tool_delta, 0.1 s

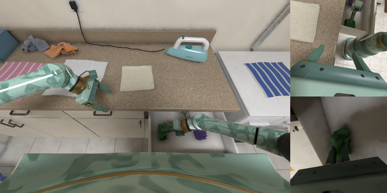R 114 680 188, -71 70 0, 70 71 0, 14. L -177 464 268, 57 82 0, -1 1 -100, 89. Base. Head 0 58. Camera 1461, 0 85 53, 100 0 0

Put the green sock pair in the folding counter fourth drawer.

R500505499501500500498 L500500500 B500500500
